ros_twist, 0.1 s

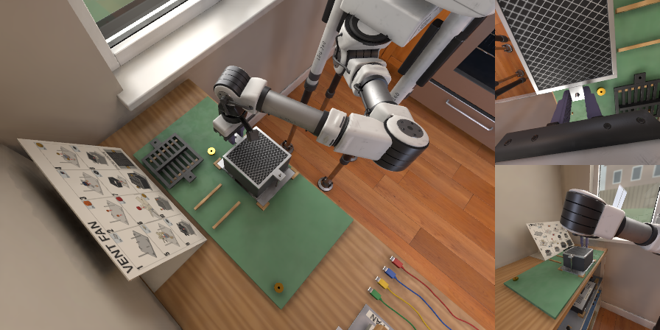R 640 -89 937, -1 0 -100, 100 3 -1, 24. Base. Camera 896 201 1625, -29 -27 -92, -71 70 2

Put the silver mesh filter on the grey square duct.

twist: {linear: {x: 0.000, y: 0.000, z: 0.000}, angular: {x: 0.00, y: -0.02, z: 0.00}}
gripper: {position: 0.039}
cmd_vel: {linear: {x: 0.000, y: 0.000}, angular: {z: 0.00}}
